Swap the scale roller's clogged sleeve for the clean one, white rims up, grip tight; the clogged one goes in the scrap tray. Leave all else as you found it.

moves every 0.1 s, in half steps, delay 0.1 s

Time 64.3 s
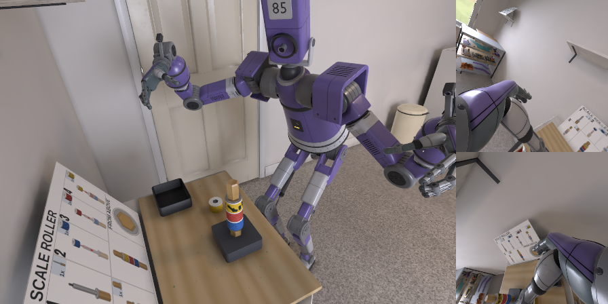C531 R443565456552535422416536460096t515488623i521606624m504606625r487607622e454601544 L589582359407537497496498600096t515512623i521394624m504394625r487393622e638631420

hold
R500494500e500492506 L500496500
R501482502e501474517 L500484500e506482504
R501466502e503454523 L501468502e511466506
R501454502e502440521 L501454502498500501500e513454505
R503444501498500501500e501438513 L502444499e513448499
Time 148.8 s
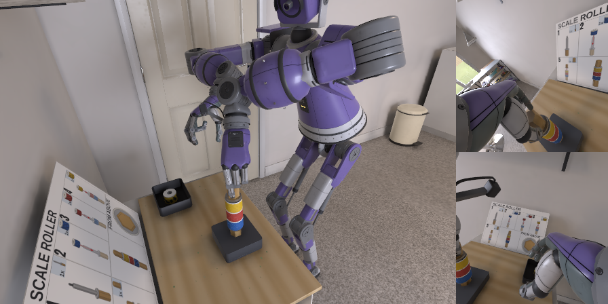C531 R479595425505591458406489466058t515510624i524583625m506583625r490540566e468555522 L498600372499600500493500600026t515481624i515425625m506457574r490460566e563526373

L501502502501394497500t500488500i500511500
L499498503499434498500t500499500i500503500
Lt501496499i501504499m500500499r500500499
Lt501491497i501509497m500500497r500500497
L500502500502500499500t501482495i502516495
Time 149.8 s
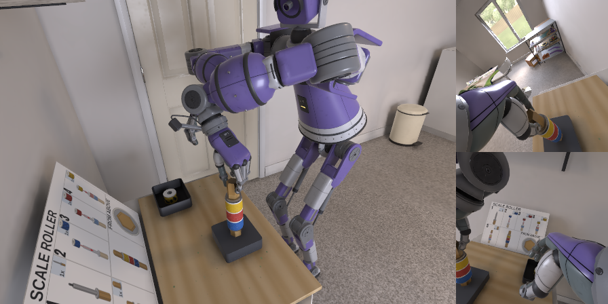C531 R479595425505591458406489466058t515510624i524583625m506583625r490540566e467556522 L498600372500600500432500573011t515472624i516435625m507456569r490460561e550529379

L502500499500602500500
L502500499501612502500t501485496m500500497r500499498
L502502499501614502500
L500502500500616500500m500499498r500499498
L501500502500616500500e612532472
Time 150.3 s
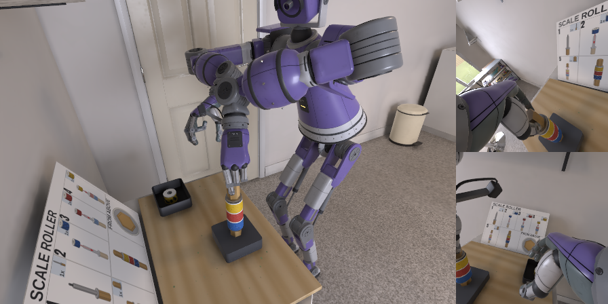C531 R479595425505591458406489466058t515510624i524583625m506583625r490540566e468555522 L498600372500600500512500599011t516472624i515434625m507456565r490459557e568527372

L502500499501612502500
L501502497501604502500
L502502499501598502500
L500502500501588502500
L499502498503580501500
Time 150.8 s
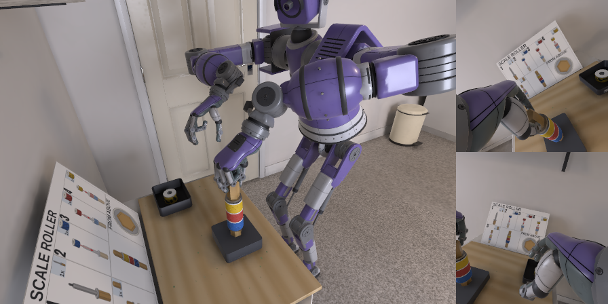C531 R479595425505590458406489466058t515510624i524583625m506583625r490540566e467556522 L498600373501600499589500545012t516472624i515434625m507456564r490458556e591535367

L500502496502574499500
L500500496500574500500
L498500496501574502500
L498502496502576499500
L499502498502580499500
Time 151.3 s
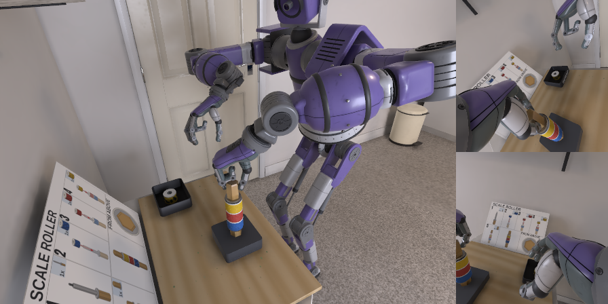C531 R479595425505591458406489466058t515510624i524583625m506583625r490540566e468556522 L498600372500600499599500483012t516472624i515434625m507456564r490458556e593537367

L500500500502588499500
L498500501503570501500t499493498i501507498
L496500502503528501500t499500500i500501500
L500500500500484500500t500501500i500499500
L502500499499456498500t500501500i500498500
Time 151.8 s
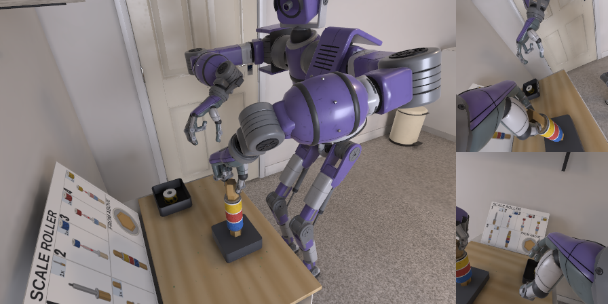C531 R479595425505591458406489466058t515510624i524583625m506583625r490540566e468556522 L498600372499600500568501427013t517473624i515434625m507456564r490458556e582539367

L501502497499438498500t500502500i500498500
L499500498500428500500t500502500i500498500
L500500500501422502500t500507500i500494500m500501504r500501504
L501500502501424502500t500506500i500492500m500501507r500501505
L499500503502426499500t499505500i500495500m500501507r500501505
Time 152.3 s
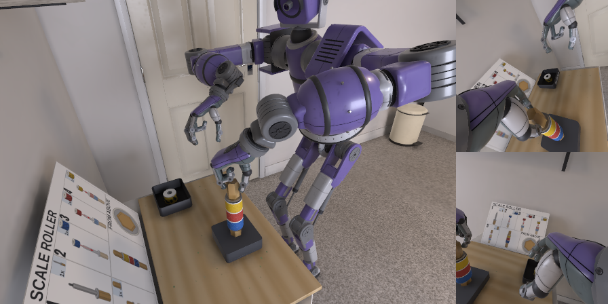C531 R479595425505591458406489466058t515510624i524583625m506583625r490540566e468556522 L498600372500600499596500473018t516476624i515430625m507456564r490458557e592536367

L499500503502428499500i500499500m500500506r500501506
L498500501500424500500e492490501
L500500500500416500500m500500503r500500504e483510496
L499498498500410500500r500500502e462508497
L499500498498400501500
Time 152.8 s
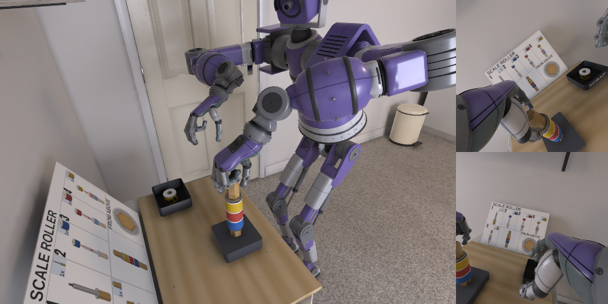C531 R479595425505591458406489466058t515510624i524583625m506583625r490540566e468556522 L498600373500600500594500533025t515481624i515425625m507457573r490460565e592533368

L497498499498390501500
L497500499500386500500
L498500501499384498500
L500500500499386498500e392486533
L500500500499384498500t500498500
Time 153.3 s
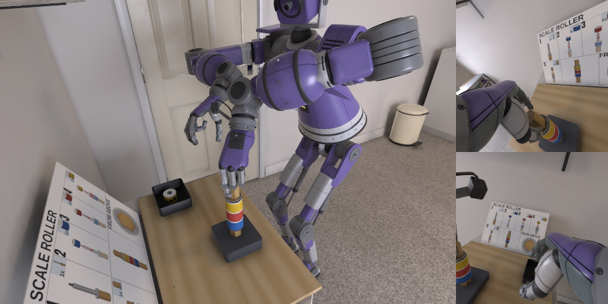C531 R479595425505591458406489466058t515510624i524583625m506583625r490540566e467556522 L498600372499600501528500596025t515481624i515425625m507457574r490460566e570526372

L501502502501386497500t500493500i500506500
L499500503501390497500t500489500i500510500e426518529
L499500503501428497500t500490500i500510500
L501502502501470497500t500498500i500502500
Lt501493498i501507498m500500498r500500498
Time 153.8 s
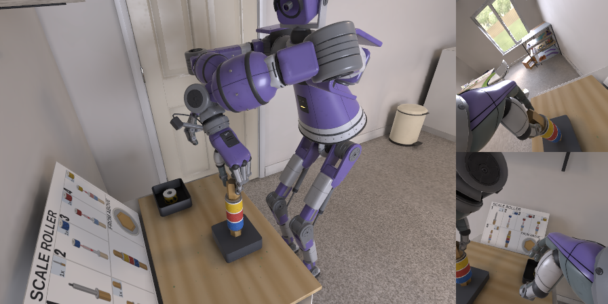C531 R479595425505591458406489466058t515510624i524583625m506583625r490540566e467556522 L497600372499600500432500573013t515473624i515433625m507457574r490460566e550528379

Lt502487496i502513496m500500497r500500497
Lt501485496i502514496m500500497
Lt501485496i502515496m500500497r500500497
L500500500500518500500t501485496m500500497r500500497
L500500500500554500500m500500497
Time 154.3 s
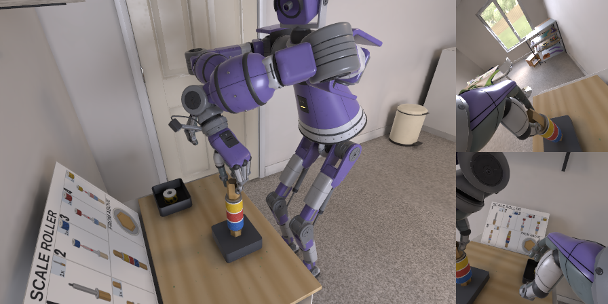C531 R479595425505591458406489466058t515510624i524583625m506583625r490540566e467556522 L498600372500600500431500572011t516472624i516434625m507457570r490460562e549529379

L500500500500588500500m500500497r500500497
L502500499501606502500
L502500499501612502500m500500497r500499497e595504462
L500500500500614500500
L500500500500614500500m500500497r500499498
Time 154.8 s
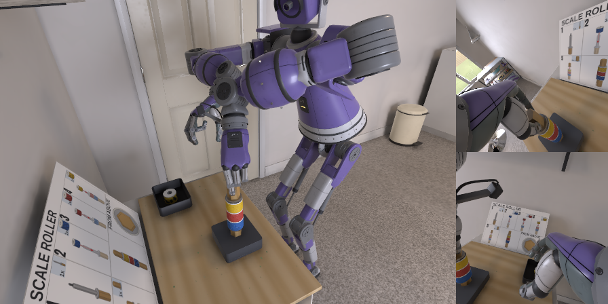C531 R479595425505590458406489466058t515510624i524583625m506583625r490540566e467556522 L498600372500600500509500600011t516472624i515434625m507457566r490459558e564526373

L500500500501614502500
L502500499501612502500
L502500499501602502500m500499499r500499499
L500500500501596502500
L499500498501586502500
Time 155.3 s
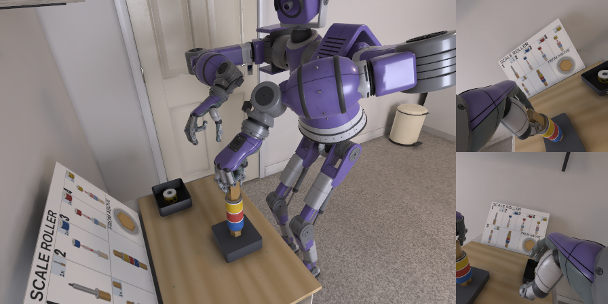C531 R479595425505591458406489466058t515510624i524583625m506583625r490540566e468556522 L498600373501600500588500547011t516472624i515434625m507456563r490458556e589533368

L500500496503576501500
L500500496502574499500
L498500496500574500500
L498500496501574502500
L499500498503578501500
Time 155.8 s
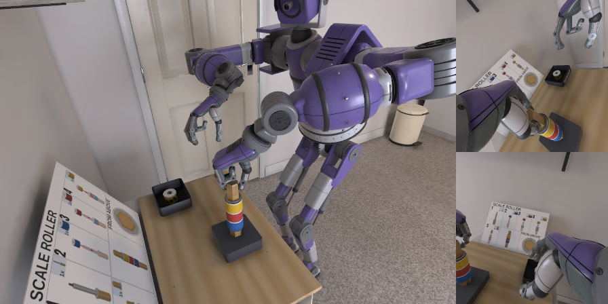C531 R479595425505591458406489466058t515510624i524583625m506583625r490540566e468556522 L498600372500600499598499479012t516472624i515434625m507456563r490458556e593536367

L499500498502582499500
L497500499502588499500t499487496i502513496r500499500
L496500502503558501500t500495499i501505499
L496500502503516501500t500501500i500499500r500501500
L500500500500474500500t500501500r500501500
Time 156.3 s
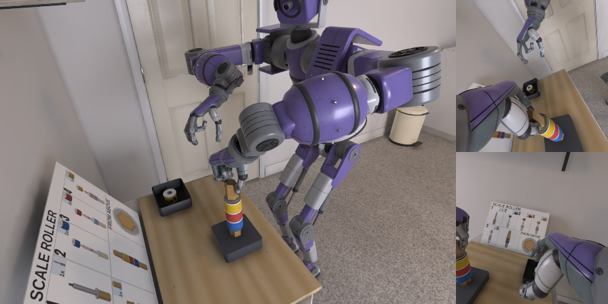C531 R479595425505591458406489466058t515510624i524583625m506583625r490540566e468555522 L497600372499600500568501427012t517472624i516434625m507456563r490457556e582538367

L502500499499450498500t500501500i500498500
L502500499499434498500t500502500i500498500
L500500500500428500500t500505500i500495500m500500501
L500500500501424502500t499507500i500493500m500501505r500501505
L501500502500426500500m500500506
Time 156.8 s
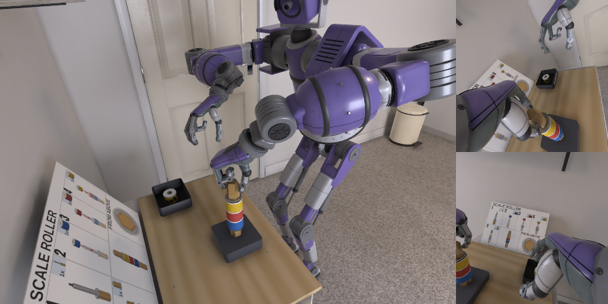C531 R479595425505591458406489466058t515510624i524583625m506583625r490540566e468556522 L498601372500600500595500469019t516476624i515429625m507456564r490458556e591536367

L501498502500426500500i500498500m500500506r500501505
L498498501500428500500m499500506r500501506
L500500500500422500500e489496500
L500500500500416500500m500500503e482516494
L499500498501406502500m500500502
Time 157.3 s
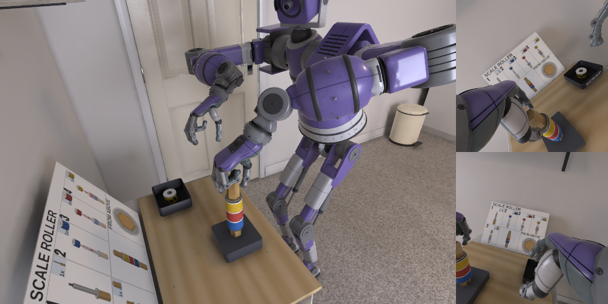C531 R479595425505591458406489466058t515510624i524583625m506583625r490540566e468555522 L498600373501600500593499536025t516481624i515426625m506457573r490460565e592531368

L497500499500398500500e426482505
L497498499498388501500
L497500499499386498500
L499500498499386498500
L500502500499386498500
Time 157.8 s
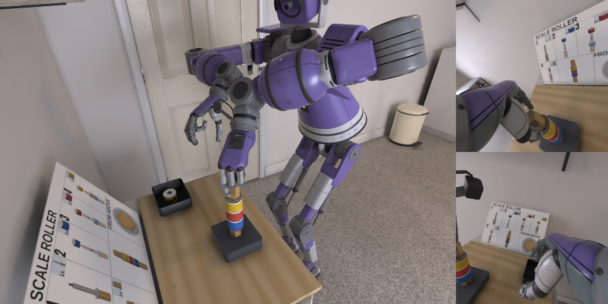C531 R479595425505591458406489466058t515510624i524583625m506583625r490540566e468555522 L498600372499600501524499597025t516481624i515426625m506457574r490460566e574527371

L501502502499386498500t500497500i500502500
L499500503501384497500t500491500i500508500e414514532
L499500503501396497500t500489500i500511500
L499502503501436497500t500499500i500501500
L501500502500476500500t500496499i500504499m500500499r500500499
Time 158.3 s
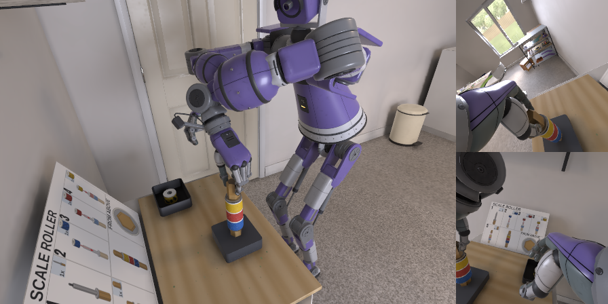C531 R479595425505591458406489466058t515510624i524583625m506583625r490540566e468555522 L498600372500600500433500574014t515473624i515433625m506457574r490460566e551527379

Lt501490497i501510497m500500497r500500497
Lt501482495i502517495
Lt501484496i502515496m500500497r500500497
L500500500500510500500m500500497r500500497
L500500500500542500500m500500497
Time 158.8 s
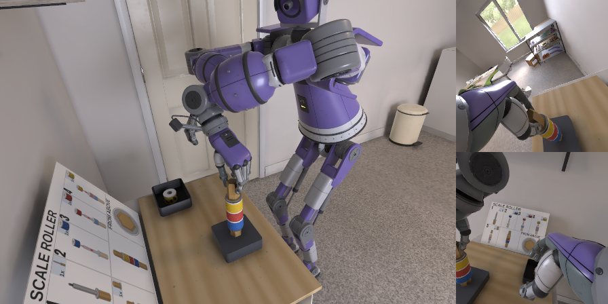C531 R479595425505591458406489466058t515510624i524583625m506583625r490540566e468555522 L498600372499600500430500572011t516472624i516434625m506456571r490460563e549528379

L499500498500578500500m500500497r500500497
L502502499500602500500t500485496m500500497r500499497e568490471
L500502500500612500500
L500500500500614500500m500500497r500499498
L500502500500616500500
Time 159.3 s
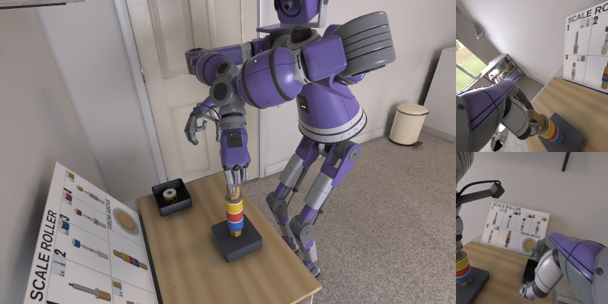C531 R479595425505590458406489466058t515510624i524583625m506583625r490540566e468555522 L497600372500600500503500600011t516472624i516434625m506456566r490459558e562525374

L502502499500614500500m500500497r500499499e611532470
L502502499500612500500
L502502499501606502500
L502502499503596501500m500499499r499499499
L499502498503588501500
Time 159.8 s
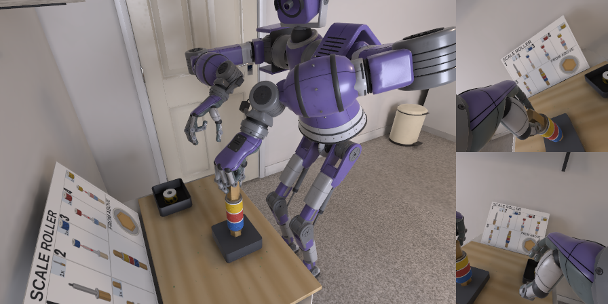C531 R479595425505591458406489466058t515510624i524583625m506583625r490540566e468555522 L498600373500600500585500553011t516472624i515434625m506456563r490458557e588531368

L499502498501580502500
L500502496501574502500
L500502496500572500500
L498502496502574499500
L499502498502574499500
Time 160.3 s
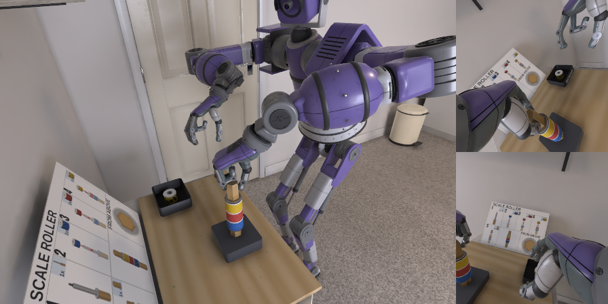C531 R479595425505591458406489466058t515510624i524583625m506583625r490540566e468555522 L498600372500600499599500484012t516472624i515434625m506455563r489457556e594535367

L499500498503580501500
L499500498503586501500
L497500499503572501500t499492498i501508498
L498500501502532499500t500499500i500501500
L500500500500488500500t500501500i500499500
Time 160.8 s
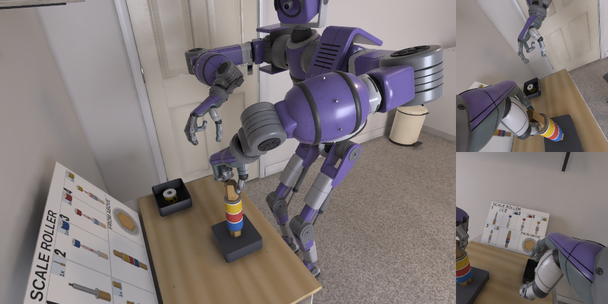C531 R479595425505591458406489466058t515510624i524583625m506583625r490540566e468555522 L498600372499600500568501427012t516472624i515434625m506455563r489457556e583538367

L500500500500458500500t500502500i500499500
L500502500502440499500t500502500i500498500
L500502500499430498500t500502500i500498500
L500500500500426500500t500506500i500494500m500501504r500501503
L500498500501426502500i500494500m500501506r501502506
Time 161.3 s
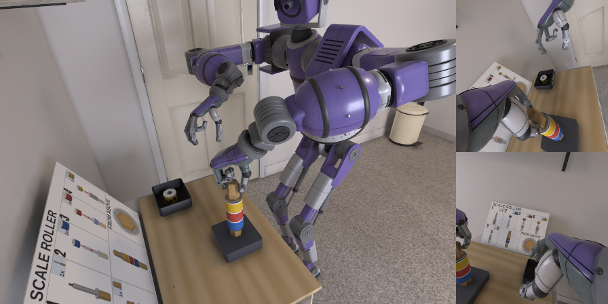C531 R479595425505591458406489466058t515510624i524583625m506583625r490540566e468555522 L498601372500600499593499464017t516475624i515430625m506455563r489457556e590536367

L501498502503426501500m500500506r501502508
L501500502500430500500t499503500i500498500m500500506
L498500501499430498500m500500506r500501504e494488502
L498500501500420500500e483514496
L499500498500412500500r500500502e470512495
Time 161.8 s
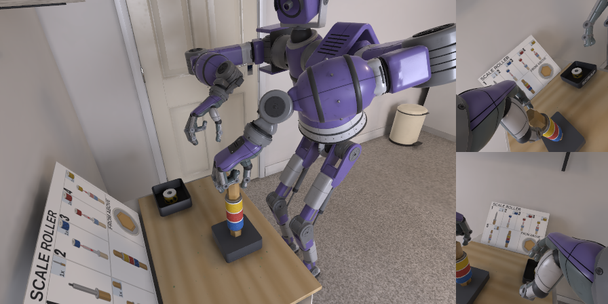C531 R479595425505591458406489466058t515510624i524583625m506583625r490540566e468555522 L498601373501600500596499528025t515481624i515425625m506456573r490460565e593530368

L498498496498402501500
L497500499500392500500
L498498501500386500500e397470518
L500500500499386498500e392486522
L500502500499384498500
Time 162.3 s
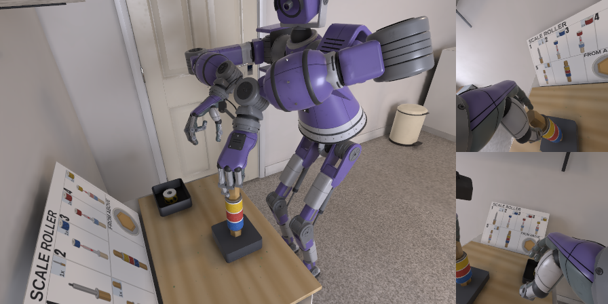C531 R479594425505591458406489466058t515510624i524583625m506583625r490540566e468555522 L498600372499600501535500594025t515481624i515425625m506456574r490460566e577527370

L500504500499382498500
L498500501499386498500t500494500i500505500
L501500502501386497500t500489500i500511500e422516531
L502500504501414497500t500489500i500511500
L501502502501458497500t500498500i500503500
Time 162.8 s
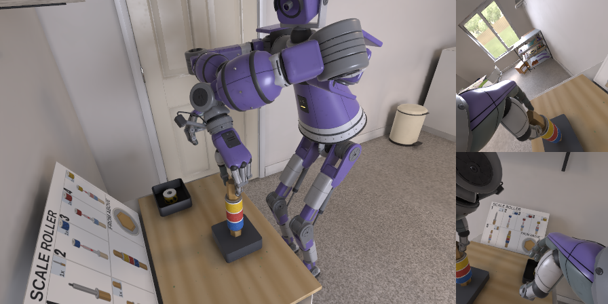C531 R479595425505591458406489466058t515510624i524583625m506583625r490540566e467556522 L498601372499600500438500578015t515475624i515432625m506456574r490460566e553527378

Lt501494498i501505498m500500498r500500498
Lt502488496i502511496m500500497r500500497
L500500500t502485496i502513496m500500497
L498500501500526500500t501485496i501515496m500500497r500500497
L500498500500562500500m500500497r500500497
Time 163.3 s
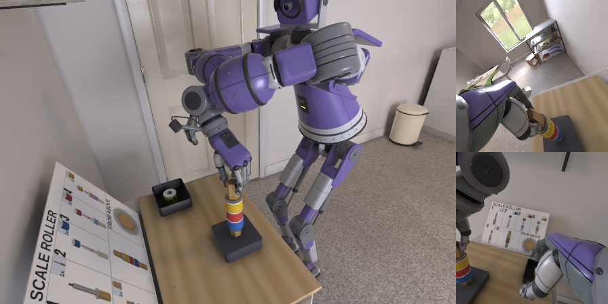C531 R479595425505591458406489466058t515510624i524583625m506583625r490540566e467556522 L498601372500600500431500573012t516472624i516434625m506456571r490459563e549529379

L502498499500592500500i502515496m500500497e561486474
L502500499501608502500t501485496m500500497r500500497
L500500500501614502500m500500497
L500500500500614500500i502514496m500500497r500499497
L500500500500616500500e610526469
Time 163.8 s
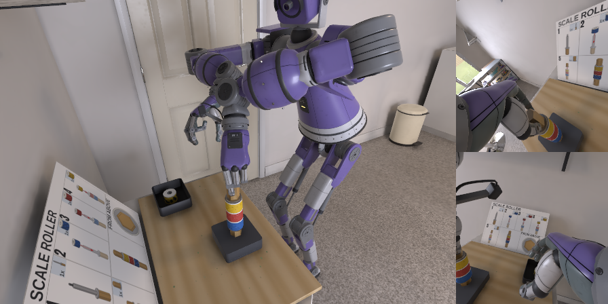C531 R479595425505591458406489466058t515510624i524583625m506583625r490540566e467556522 L498601372500600500513500599012t516472624i515435625m507456566r490459559e565526373

L502500499501616502500t500484496m500499497r500499498
L502500499501610502500
L502500499501600502500r499499499
L500500500501592502500
L499500498501584502500
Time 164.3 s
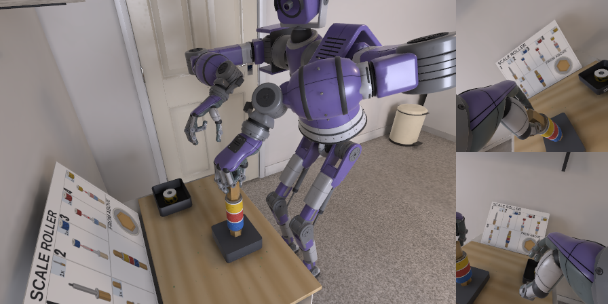C531 R479595425505591458406489466058t515510624i524583625m506583625r490540566e468556522 L498601373501600500589500545012t516472624i515434625m507455563r490458557e590533368

L500500496501578502500
L500500496501574502500
L498500496500574500500
L498500496502574499500t499485496r500499499
L498500496502578499500
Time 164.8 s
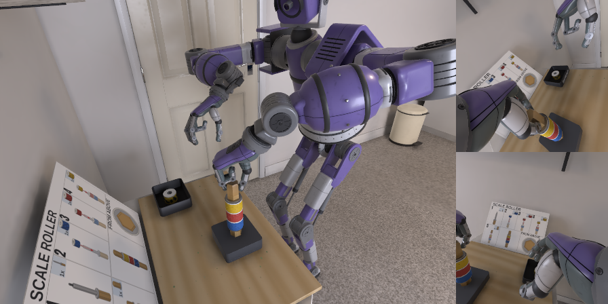C531 R479595425505591458406489466058t515510624i524583625m506583625r490540566e468555522 L498601373500600499597499476012t516472624i515434625m507455563r489457556e593536367

L498500496503584501500
L497500499503586501500t498489497i502511497
Lt500496499i501504499
L498500501503506501500t500501500i500499500
L500498500500468500500t500501500i500499500
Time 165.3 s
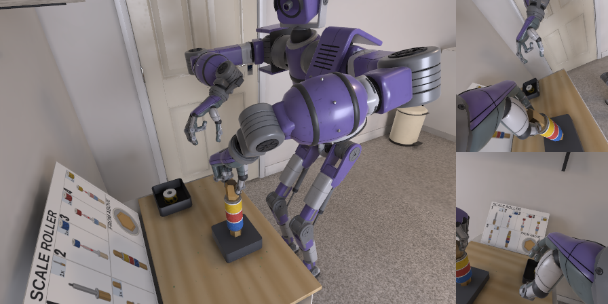C531 R479595425505591458406489466058t515510624i524583625m506583625r490540566e468555522 L498601372500600500568500427013t516472624i515433625m507455563r489457555e582539367

L500500500500448500500t500502500i500498500
L500500500500434500500t500502500i500498500
L500500500500426500500t500507500i500494500m500500502r500501502
L500498500500424500500i500494500m500501506r500502506
L500500500502426499500t499505500m500502507r501503506
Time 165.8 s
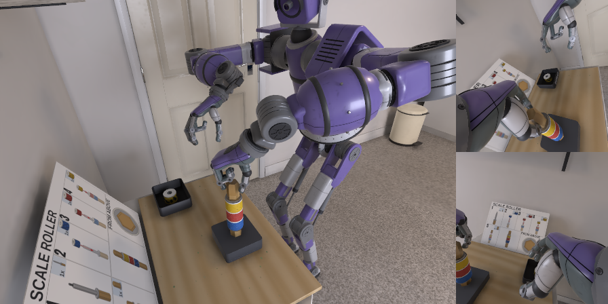C531 R479595425505591458406489466058t515510624i524583625m506583625r490540566e468555522 L498601372500600499596500472020t516477624i515429625m507455564r489457556e591536367

L501500502502428499500m500501507r501502507
L501500502500428500500t499501500m500500506r500501505e497486503
L500500500500420500500r500500504e490508498
L497500499498412501500e474518494
L498500496498406501500
